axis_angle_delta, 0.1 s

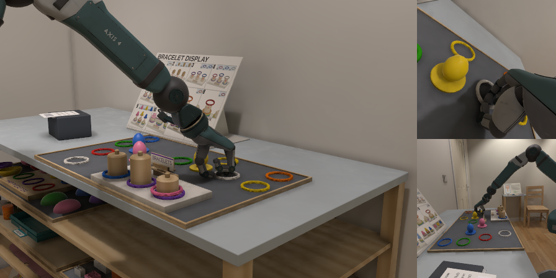R 642 218 804, 0 0 -100, 95 33 0, 0, tips 18 37 106, 19 55 107, 7 43 71. Base. Camera 551 -781 1135, 7 97 -23, 100 -7 0

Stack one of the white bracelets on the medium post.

position: 0.0 0.0 1.1; rotation: -0.74 -0.47 -0.49 0.2; thumb: 0.0 0.2 -0.1; index: 0.0 -0.3 -0.1; middle: 0.0 0.0 -0.3
base: 0.0 0.0 0.0
